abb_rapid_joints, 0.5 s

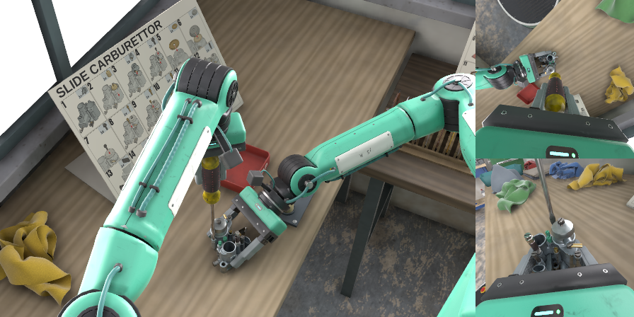R joints 73 52 -92 113 -80 20 -28, 561 -60 20, 26 85 -46, 96 -30 -1, 75. L joints 106 10 -81 82 103 -102 -144, 575 -46 258, 3 -1 -100, 62 78 1, 31. Torso joints 504. Base. Camera 139 433 1053, 40 -51 -76, -79 -61 -1
T_ROB_R: MoveAbsJ [72.8,51.6,-91.5,113.3,-80.2,20.4,-28.5], vmax, fine, tool0;
T_ROB_R: g_MoveTo 74.9;
T_ROB_L: MoveAbsJ [106.1,9.8,-81.0,81.6,102.7,-102.4,-144.0], vmax, fine, tool0;
T_ROB_L: g_MoveTo 30.7;
Set_torso [504.1];
Set_base [0.0,0.0,0.0];

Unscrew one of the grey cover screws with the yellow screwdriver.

T_ROB_R: MoveAbsJ [72.9,51.6,-91.7,113.4,-80.7,20.4,-28.2], vmax, fine, tool0;
T_ROB_R: g_MoveTo 65.4;
T_ROB_L: MoveAbsJ [105.8,10.3,-80.9,82.2,102.7,-102.0,-143.8], vmax, fine, tool0;
T_ROB_L: g_MoveTo 0.0;
Set_base [-0.1,0.2,0.0];
